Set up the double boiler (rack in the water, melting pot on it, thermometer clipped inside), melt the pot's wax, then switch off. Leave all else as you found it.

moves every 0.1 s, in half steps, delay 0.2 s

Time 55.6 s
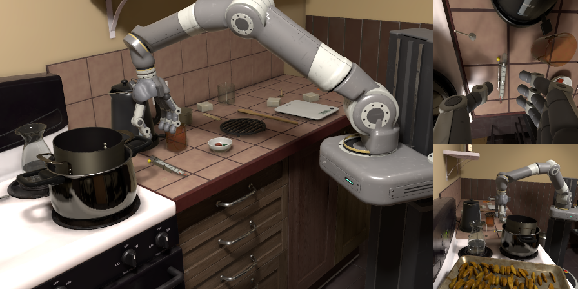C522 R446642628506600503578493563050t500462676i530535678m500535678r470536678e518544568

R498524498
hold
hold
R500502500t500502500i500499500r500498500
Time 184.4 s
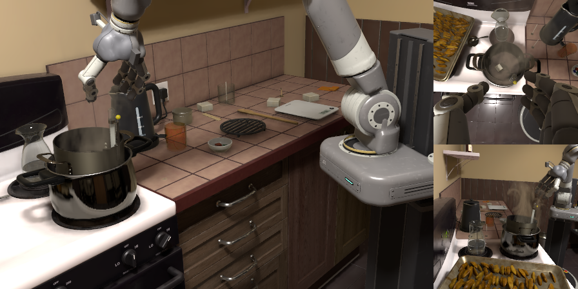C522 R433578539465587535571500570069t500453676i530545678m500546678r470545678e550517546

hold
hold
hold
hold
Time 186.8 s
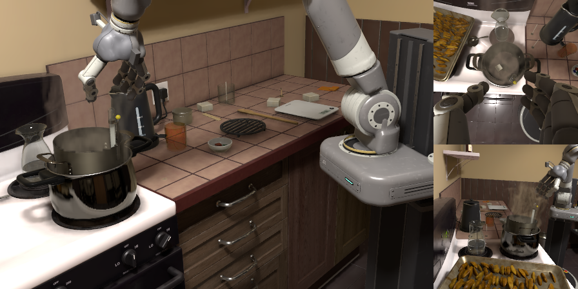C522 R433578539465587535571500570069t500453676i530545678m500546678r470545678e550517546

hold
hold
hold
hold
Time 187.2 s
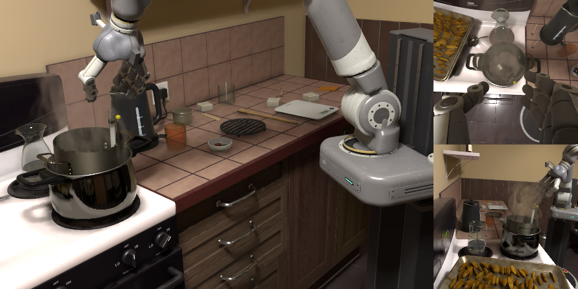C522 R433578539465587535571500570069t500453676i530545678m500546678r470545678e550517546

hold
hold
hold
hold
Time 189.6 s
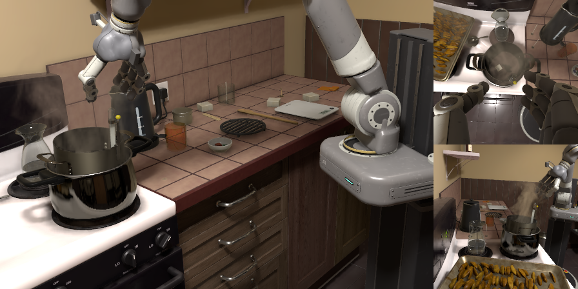C522 R433578539465587535571500570069t500453676i530545678m500546678r470545678e550517546

hold
hold
hold
hold
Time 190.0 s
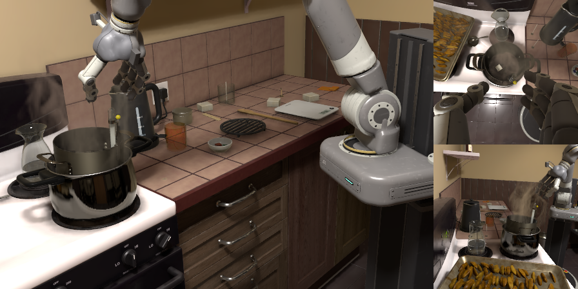C522 R433578539465587535571500570069t500453676i530545678m500546678r470545678e550517546

hold
hold
hold
hold
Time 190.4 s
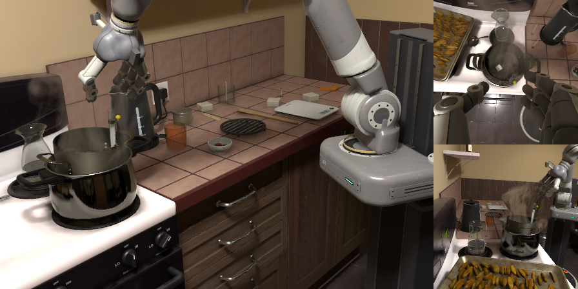C522 R433578539465587535571500570069t500453676i530545678m500546678r470545678e550517546

hold
hold
hold
hold
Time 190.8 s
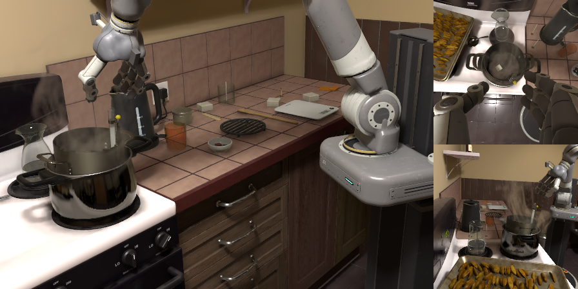C522 R433578539465587535571500570069t500453676i530545678m500546678r470545678e550517546

hold
hold
hold
hold
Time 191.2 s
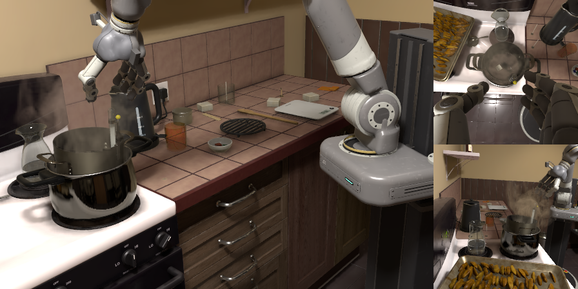C522 R433578539465587535571500570069t500453676i530545678m500546678r470545678e550517546

hold
hold
hold
hold
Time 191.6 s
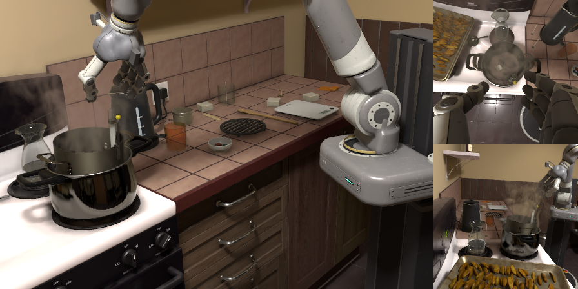C522 R433578539465587535571500570069t500453676i530545678m500546678r470545678e550517546

hold
hold
hold
hold
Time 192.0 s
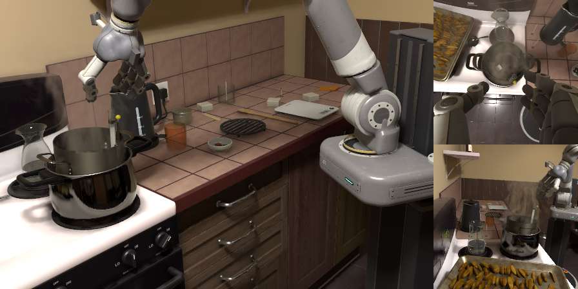C522 R433578539465587535571500570069t500453676i530545678m500546678r470545678e550517546

hold
hold
hold
hold
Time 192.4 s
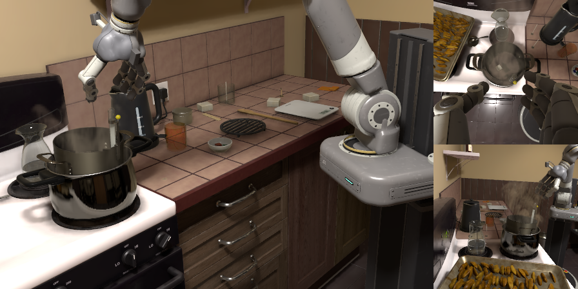C522 R433578539465587535571500570069t500453676i530545678m500546678r470545678e550517546

hold
hold
hold
hold
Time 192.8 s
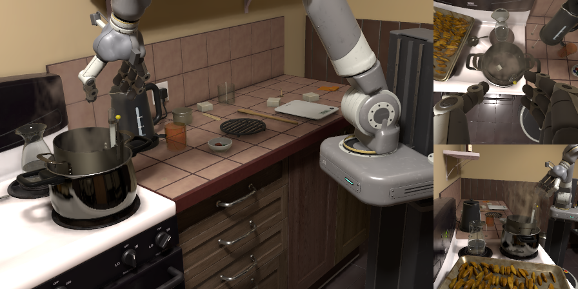C522 R433578539465587535571500570069t500453676i530545678m500546678r470545678e550517546

hold
hold
hold
hold
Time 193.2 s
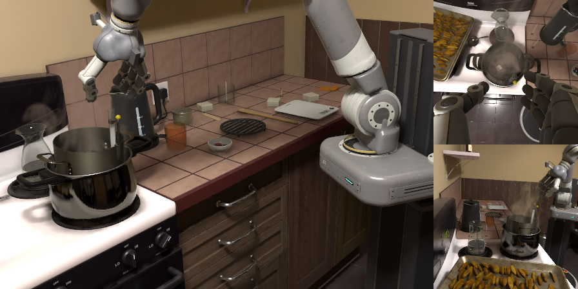C522 R433578539465587535571500570069t500453676i530545678m500546678r470545678e550517546

hold
hold
hold
hold
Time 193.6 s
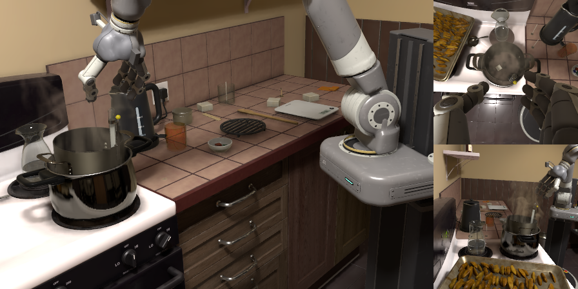C522 R433578539465587535571500570069t500453676i530545678m500546678r470545678e550517546

hold
hold
hold
hold
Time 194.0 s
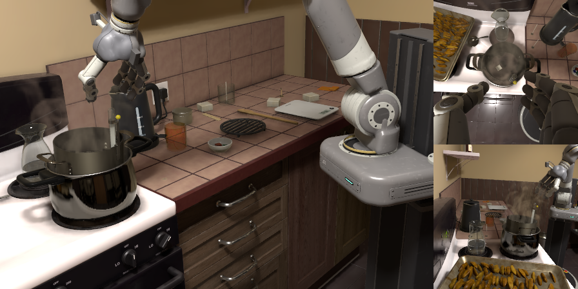C522 R433578539465587535571500570069t500453676i530545678m500546678r470545678e550517546

hold
hold
hold
hold
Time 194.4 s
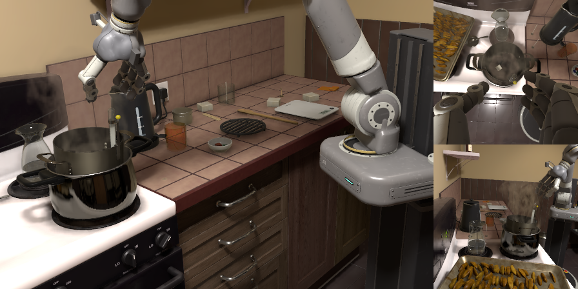C522 R433578539465587535571500570069t500453676i530545678m500546678r470545678e550517546

hold
hold
hold
hold
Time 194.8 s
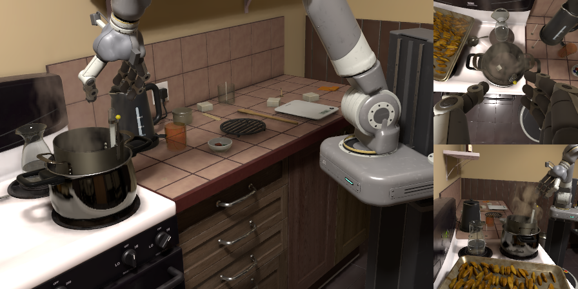C522 R433578539465587535571500570069t500453676i530545678m500546678r470545678e550517546

hold
hold
hold
hold
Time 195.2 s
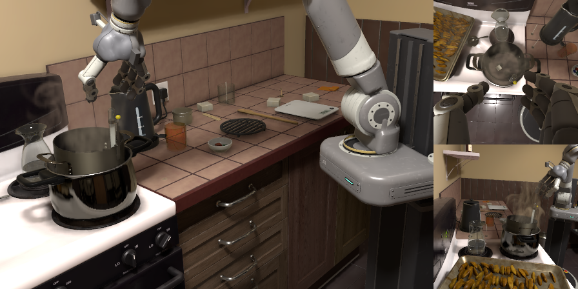C522 R433578539465587535571500570069t500453676i530545678m500546678r470545678e550517546

hold
hold
hold
hold
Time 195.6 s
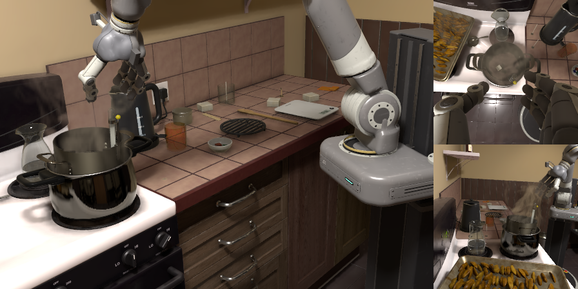C522 R433578539465587535571500570069t500453676i530545678m500546678r470545678e550517546

hold
hold
hold
hold
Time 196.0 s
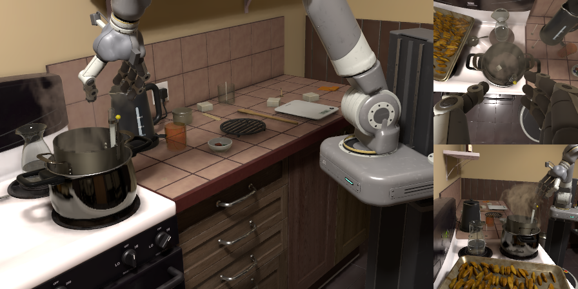C522 R433578539465587535571500570069t500453676i530545678m500546678r470545678e550517546

hold
hold
hold
hold
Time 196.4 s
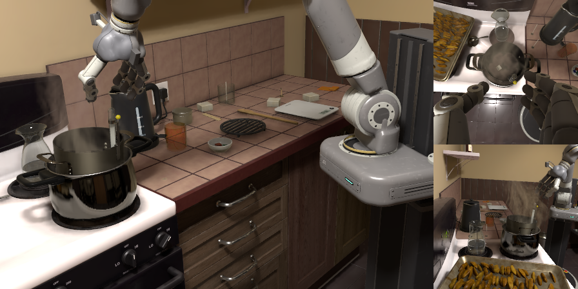C522 R433578539465587535571500570069t500453676i530545678m500546678r470545678e550517546

hold
hold
hold
hold
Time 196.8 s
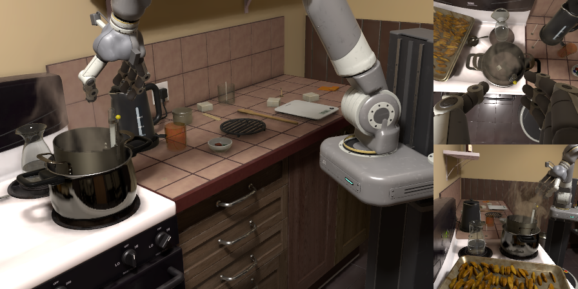C522 R433578539465587535571500570069t500453676i530545678m500546678r470545678e550517546

hold
hold
hold
hold
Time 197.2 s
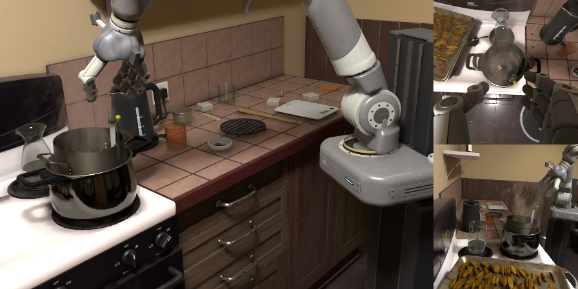C522 R433578539465587535571500570069t500453676i530545678m500546678r470545678e550517546

hold
hold
hold
hold
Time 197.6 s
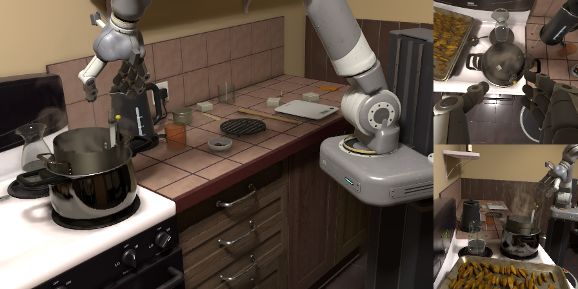C522 R433578539465587535571500570069t500453676i530545678m500546678r470545678e550517546

hold
hold
hold
hold
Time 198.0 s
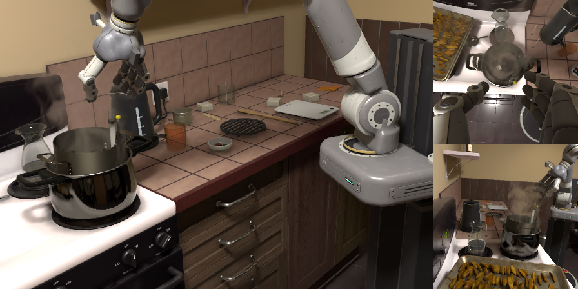C522 R433578539465587535571500570069t500453676i530545678m500546678r470545678e550517546

hold
hold
hold
hold
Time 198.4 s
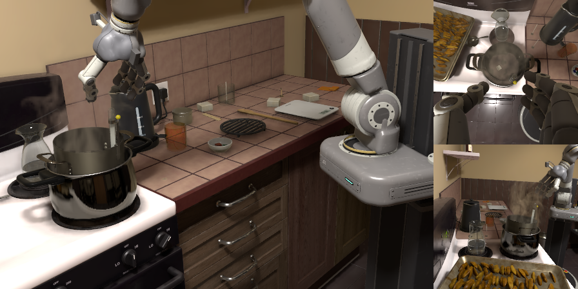C522 R433578539465587535571500570069t500453676i530545678m500546678r470545678e550517546

hold
hold
hold
hold
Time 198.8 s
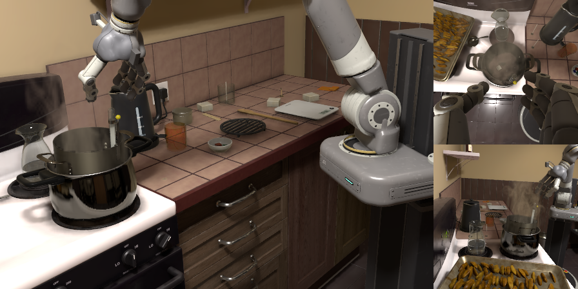C522 R433578539465587535571500570069t500453676i530545678m500546678r470545678e550517546

hold
hold
hold
hold
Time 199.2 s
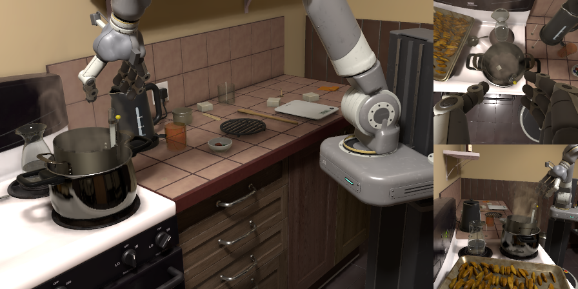C522 R433578539465587535571500570069t500453676i530545678m500546678r470545678e550517546

hold
hold
hold
hold
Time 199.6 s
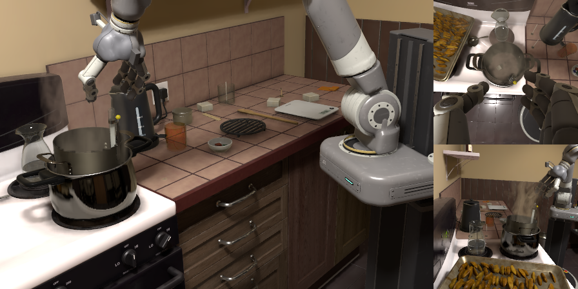C522 R433578539465587535571500570069t500453676i530545678m500546678r470545678e550517546

hold
hold
hold
hold
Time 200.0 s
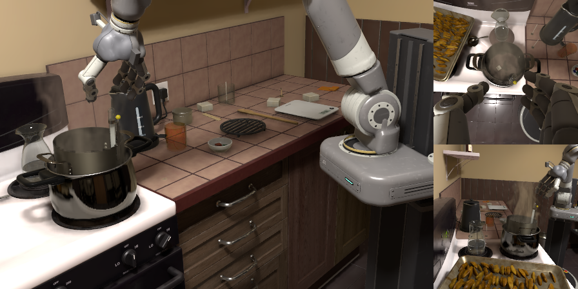C522 R433578539465587535571500570069t500453676i530545678m500546678r470545678e550517546

hold
hold
hold
hold
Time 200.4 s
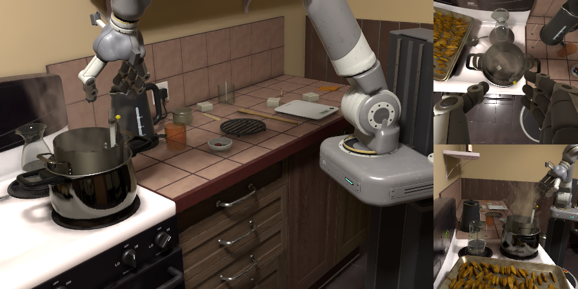C522 R433578539465587535571500570069t500453676i530545678m500546678r470545678e550517546

hold
hold
hold
hold
